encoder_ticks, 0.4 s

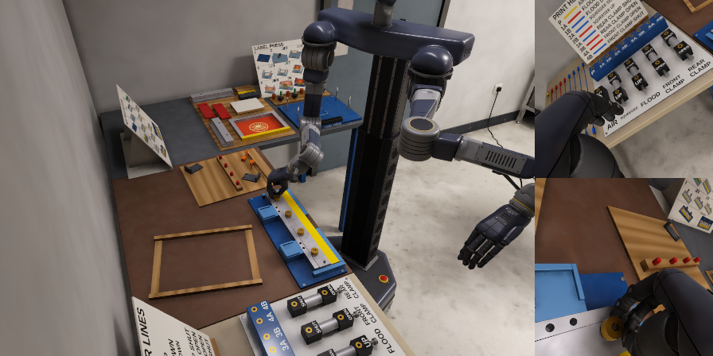R joints -11 5 -26 92 -36 -105 98, 385 -140 56, 1 -3 -100, 38 -93 3, 0, tips 5 44 120, 25 59 126, 4 53 124, -10 43 56, -22 42 51. L joints 26 87 90 72 -54 -107 -115, 401 560 274, 0 0 -100, -92 38 0, 96, tips 15 12 123, 21 -106 124, 4 -106 125, -13 -107 122, -28 -104 102. Torso joints 734. Base. Camera 1257 632 1014, -58 -55 -60, -68 73 -1
1920,2109,1747,3097,1636,849,3162,0,5,44,120,25,59,126,4,53,124,-10,43,56,-22,42,51,2341,3034,3073,2863,1433,835,736,96,15,12,123,21,-106,124,4,-106,125,-13,-107,122,-28,-104,102,734,0,0,2048

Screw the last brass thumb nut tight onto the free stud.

1920,2110,1747,3098,1641,847,3158,9,16,29,121,24,64,124,5,68,126,-10,41,62,-21,41,56,2343,3034,3074,2861,1433,834,735,96,15,12,123,21,-106,124,4,-106,125,-13,-107,122,-28,-104,102,734,0,0,2048
